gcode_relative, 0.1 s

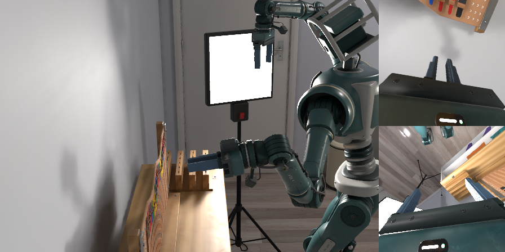R 352 -6 427, 0 0 -100, 0 100 0, 110. L 222 803 354, 87 46 -17, -47 88 -1, 21. Base. Camera -302 1728 849, 47 -81 -35, -87 -49 -3

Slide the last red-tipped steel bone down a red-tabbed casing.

T2 G91 G1 X-0.6 Y-1.1 Z2.9
